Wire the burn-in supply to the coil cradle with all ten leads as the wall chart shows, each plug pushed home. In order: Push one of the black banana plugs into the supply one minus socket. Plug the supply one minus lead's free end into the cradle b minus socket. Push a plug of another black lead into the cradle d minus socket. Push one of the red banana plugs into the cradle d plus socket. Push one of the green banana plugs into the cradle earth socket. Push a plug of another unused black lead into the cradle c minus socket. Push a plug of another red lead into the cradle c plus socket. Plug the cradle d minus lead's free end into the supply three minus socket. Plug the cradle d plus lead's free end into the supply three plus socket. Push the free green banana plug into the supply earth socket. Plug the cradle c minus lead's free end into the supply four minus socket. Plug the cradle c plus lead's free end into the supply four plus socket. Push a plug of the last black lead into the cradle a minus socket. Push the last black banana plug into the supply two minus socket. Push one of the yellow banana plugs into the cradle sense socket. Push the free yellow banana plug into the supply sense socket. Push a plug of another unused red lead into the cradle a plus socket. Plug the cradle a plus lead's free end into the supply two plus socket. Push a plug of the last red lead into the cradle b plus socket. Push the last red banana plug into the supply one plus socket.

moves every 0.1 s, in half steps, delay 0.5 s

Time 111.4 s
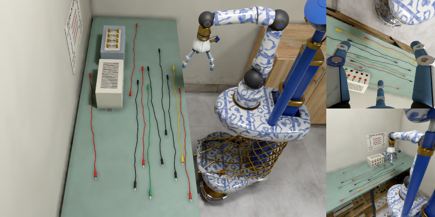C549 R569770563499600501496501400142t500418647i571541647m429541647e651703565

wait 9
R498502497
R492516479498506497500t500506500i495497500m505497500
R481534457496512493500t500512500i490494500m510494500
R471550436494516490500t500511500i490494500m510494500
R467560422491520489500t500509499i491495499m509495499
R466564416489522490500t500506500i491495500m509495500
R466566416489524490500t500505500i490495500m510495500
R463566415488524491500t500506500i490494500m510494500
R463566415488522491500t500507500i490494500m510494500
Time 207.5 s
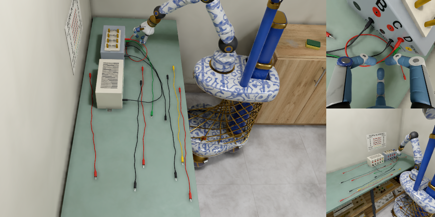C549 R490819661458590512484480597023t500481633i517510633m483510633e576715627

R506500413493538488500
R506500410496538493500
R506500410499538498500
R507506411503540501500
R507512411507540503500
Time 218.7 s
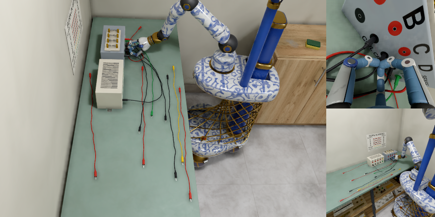C549 R473838658414551495469457585001t500490634i504503630m491506634e556733640

Rt500501500m496502501
Rm498501501
Rm499500501
R510490501500500496500
R524472502499500487500m500499501
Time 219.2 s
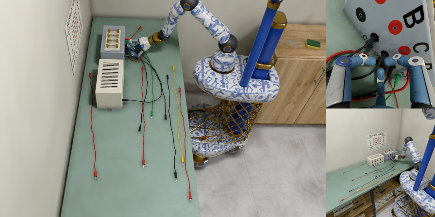C549 R474838658414551495469457585023t500480632i516509632m483510632e557733640

R539456500501500478500
R550446493501500474500m502499500
R545448485501508474500
R532458479500524481500m502499499
R519470470500536488500
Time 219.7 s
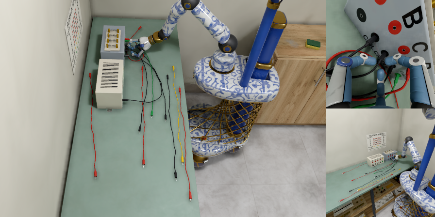C549 R476837658416554495468458585024t500481633i517510632m481511633e558732640

R516474465499540491500
R515476463499540491500m501500500
R516478460498540492500
R515482458498540492500
R512484458499540494500
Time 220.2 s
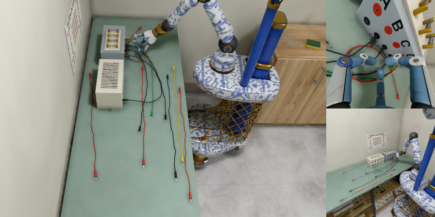C549 R486825655427568504471463588023t500481632i517510632m483510633e574717636

R506488456499540494500
R504492456499538494500
R504496456499538494500
R504500456498538497500
R505506455498538497500e505562411
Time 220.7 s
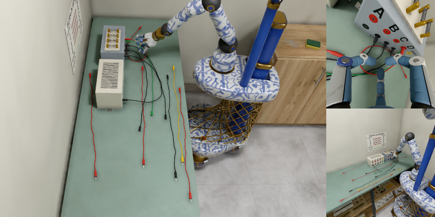C549 R490820647438574527501467594022t500481633i517510632m484510632e580714612

R507514458497540495500
R506520464497540495500
R504526465495540496500
R505530469493538497500
R507534473493538497500
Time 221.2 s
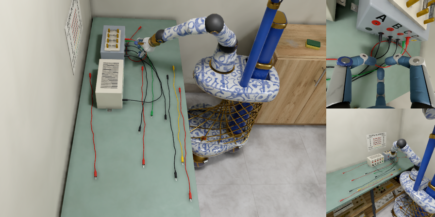C549 R492819636453577543531469590022t500481633i517510632m484510632e583725582

R506534475493538497500
R504534476492540495500
R505534478493540497500
R505534478492538498500
R504524484495528499500
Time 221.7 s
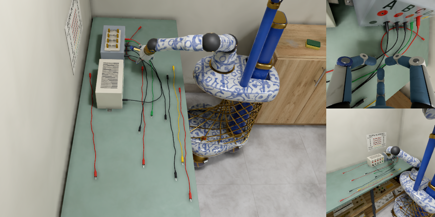C549 R495826627474581553560471574022t500481633i517510632m484510632e581742566

R502512492
hold
hold
hold
hold
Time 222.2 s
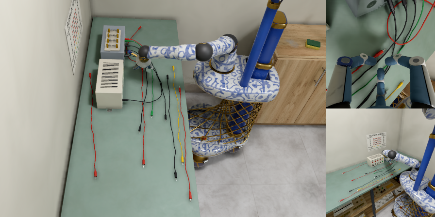C549 R497835620495584553582473550022t500481633i517510632m484510632e574754563

R499520510498504501500t500502500i498499500m502499500
R498540520t500501500i499499500m501499500
R499542522500504500500t500503499i496498498m504497498
R500534516t500503500i497498500m503498500
R500530512t500501499i498499499m502499499
R499526510t500501501i500500501m500500501
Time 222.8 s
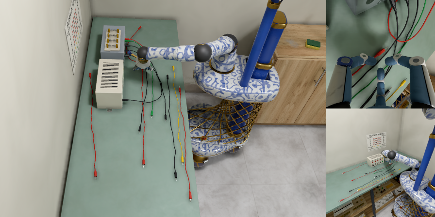C549 R497836620496585553583473548022t500481633i517510632m484510632e573756563

R501516506t500501500i499500500m501499500
Rt500503499i496498498m504498498
Rt500501500i499500500m500500501
Rt500502499i497498499m502499499
R498500501t500502499i497498499m502498499
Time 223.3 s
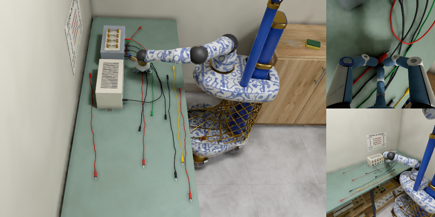C549 R497845624498585553585473546015t500484632i513508632m487507632e568761565

Rt500503499
Rt500502500
Rt500502499m502498499
Rt500502499i498499499m503498499
hold
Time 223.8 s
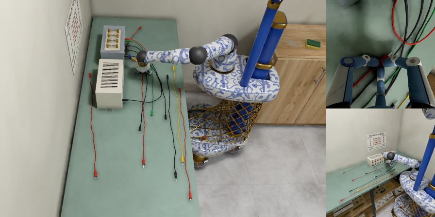C549 R497847625498585553585473546009t500487632i511506631m490506631e568762565

hold
R500490500t500504498i497498499m505496497
R500476500t500505498i496498499
R500462496t500504498i498498499
R501452490t500503498i499500500m503497498
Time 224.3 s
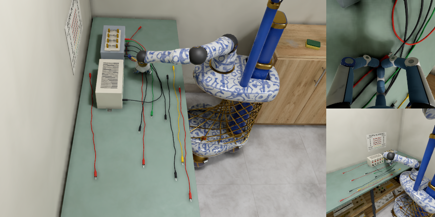C549 R497847625498585553585474546007t500488632i509505630m490506631e568762565

R501442486i501501501m501497498
R501442486t500501499i502501502m501498499
R499462491t500502499
R501486497i500500501m502497498
R500498500t500503498i499499499m503497498
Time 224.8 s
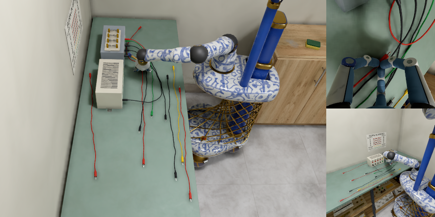C549 R497843625498585553585474546004t500488632i506503629m492507631e569759565

hold
R499498503500498500500t500504498i498499499m504496498
R499490510502484499500t500502499i500501501m502497499
R500482516504470500500
R501478521505462501500i501501501
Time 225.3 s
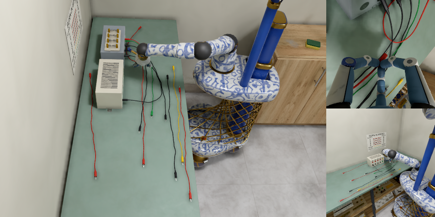C549 R497832622498585553585474546004t500488632i507504630m492507631e572754565

R500478523505460501500t500502499m502497498
R498480524507460503500t500503499i499500500m503497497
R498480524505462504500t500503498i499499499m504497496
R499482526505462504500i498499499m505496496
R499484529507460503500t500504498m504496497
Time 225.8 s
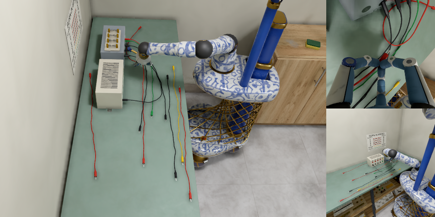C549 R497830624492584554579473555003t500489632i506503630m492507632e574751565

R499484529507460503500
R499484529505462504500
R498488532503462505500t500504497i498499499m505495496
R496492533503462505500t500505497i497498499m506495496
R496492533503460505500i496498498m507495495
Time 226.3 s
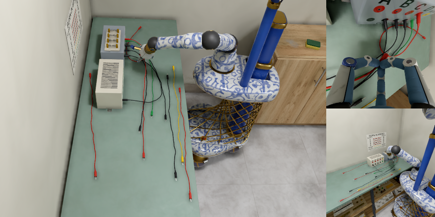C549 R496825630471581551555471578003t500489632i506503630m492506632e581738569

R498494532502460503500
R499496533502460503500t500506496
R497496534503460505500
R496496535501460506500
R495496534499460505500
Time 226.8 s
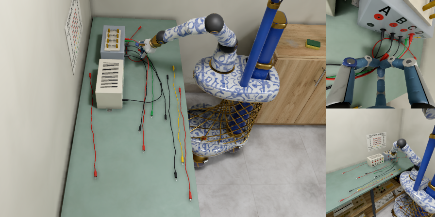C549 R494821638452578540525469591002t500490632i505503630m492506632e583724584

R495498534499460505500
R495498534499460505500e509498609
R492500533499462505500e506506599
R489506532499464505500e500514593
R475514536498478504500
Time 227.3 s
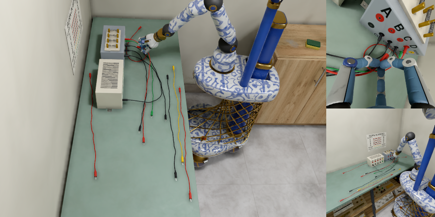C549 R493821646437574522492465594001t500490633i505503630m492506633e582712614

R462522534
R455526522t500505497i497498498m506495495
R458524511t500504497i498499499m506495496
R474514504t500505497i497498499
R491504501500500500500i496498498m507495495
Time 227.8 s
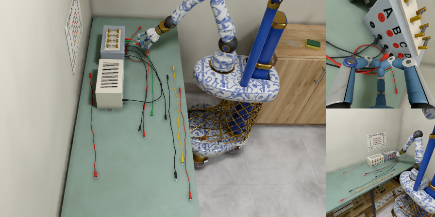C549 R491820654429571499462463585001t500490633i505503630m492506633e584712641

Ri497498498
Ri498499499m506496496
R499502498
R490506495499498491500
R479500496499500487500
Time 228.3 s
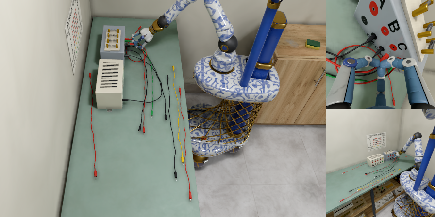C549 R481826659429571496460464584001t500490633i505503630m492506633e576718650

R475492506500502493500
R480494502m506495495
R487498498
hold
Ri497498498
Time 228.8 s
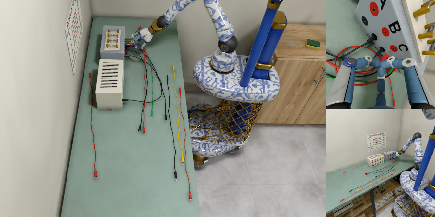C549 R480826658431572495458466584001t500490633i505503630m492506633e576719652

Rm507495495
Rt500506496i496497497m508494494
hold
R501508497499500503500t500510493i491495493m513491489
R501506497498500513500t500515489i486492487m518488483e471488421
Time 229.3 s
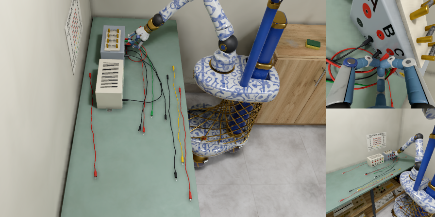C549 R476825658434575496458467584001t500490633i505503630m492506633e576722658

R499498498499500522500t500514490i487492489m517489484
R497492502499500526500t500515489i486492488m519488483
R495496508500500531500t500515488i485491486m520488481
R493500504500500531500
R491500501500500523500e477516488
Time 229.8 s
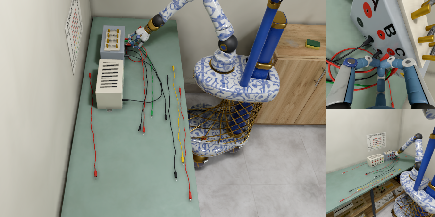C549 R476827658432573495458467584001t500490633i505503630m492506633e575722656

R489500502499500514500
R484498500t500514489i486492488m518488483
R478498499t500516488i485491486m520487481
R475500497t500516488
R473500498
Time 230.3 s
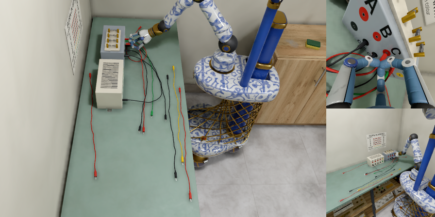C549 R475825658417555494467459585000t500491633i504503630m492506634e569722644

hold
hold
hold
hold
R476500498
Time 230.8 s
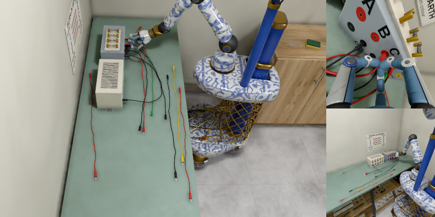C549 R474825658415552494468458585001t500490633i504502629m491505633e566724644

R478502499
R478500499
hold
hold
hold
R494500501t500515490i488493490m518490484
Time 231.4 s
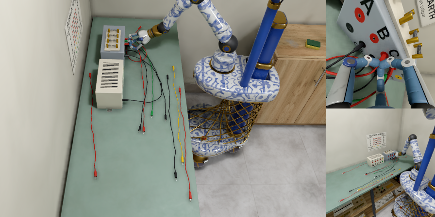C549 R473825658415552494468458585001t500489633i504502629m491505633e566724644

R505500501t500506494i497499496m509495491
R508500502t500495499i508505502m497502498
Rt500491500i512507503m492504499
R505500501t500490501m491505500
Rt500494500i507504502m494504501
Rt500499500m498501501
Rm499500501
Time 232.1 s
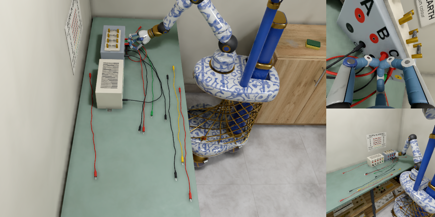C549 R473825658414551494468457585001t500490633i504502630m491505633e566724644

R509490499500500496500t500496500i505503500m494503501
R523472500501500486500t500490500i509506500m488506500
R541458499501500478500t500486502i513508503m485508503
R552454494501498471500t500486507i515509510m485509510
R551464483501494474500t500483513i516509513m486508513
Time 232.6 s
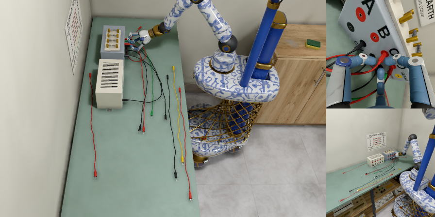C549 R474825658414551494468457585022t500480633i516509633m484510632e567724644

R542480473498488480500m491506510
R527504456492480484500
R510524443490476483500t500497501
R492540432490472483500t500499500e463520504
R480550428490470480500
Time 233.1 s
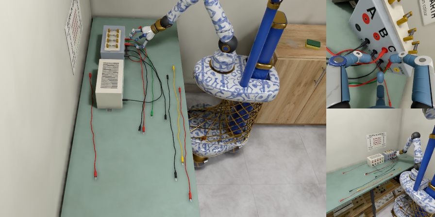C549 R482818658422563494462462584053t500466636i529517637m469517637e578715643

R475550431490472480500
R478544443492476484500
R486530462496482489500
R495512480
R500500496499498498500
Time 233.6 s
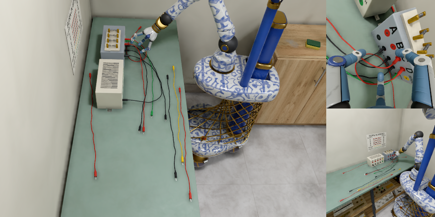C549 R488820645436573478443474578077t500453646i540523646m460523647e581714645

hold
hold
hold
R501522502
R501544502
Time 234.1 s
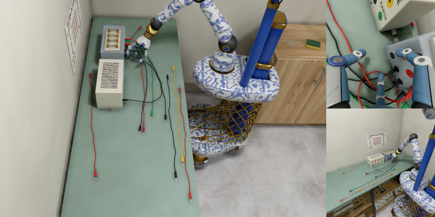C549 R484830632451579464427486567077t500454647i540523646m460523647e569722643

R501546502
R503534501
R503526501
R501522502m498499500
R500512500
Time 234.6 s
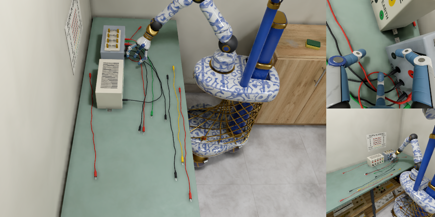C549 R484833632452579463427486567077t500454647i540523646m460524647e568722644

hold
R499506498499500498500m494499500
hold
R499504498m492499501
hold
